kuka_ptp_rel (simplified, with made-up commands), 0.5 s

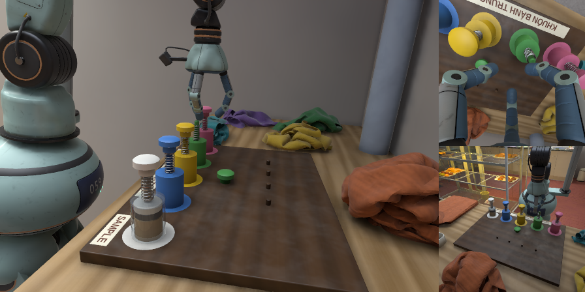R joints 2 3 125 1 46 -72, 352 -13 162, 0 1 -100, 37 93 1, 45, tips 0 -31 147, 26 15 146, -26 15 146. Torso joints 294. Base. Camera 368 -687 297, 3 95 -31, 100 -2 4

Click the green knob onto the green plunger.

PTP_REL {A1 8.52, A2 10.05, A3 -6.35, A4 1.17, A5 -3.84, A6 -27.19}
GRIP(46.8)
